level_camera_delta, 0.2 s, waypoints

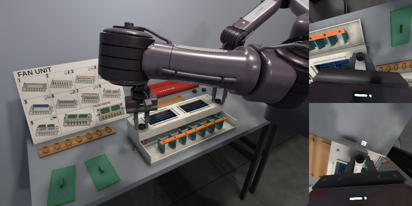R 297 469 831, 0 100 -1, 83 0 -56, 34. L -45 471 634, 0 100 0, -98 0 -22, 26. Base. Camera 569, 0 51 86, 100 -1 0

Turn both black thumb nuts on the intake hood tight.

R500500500500500500466 L500500500500500500474 B500500500
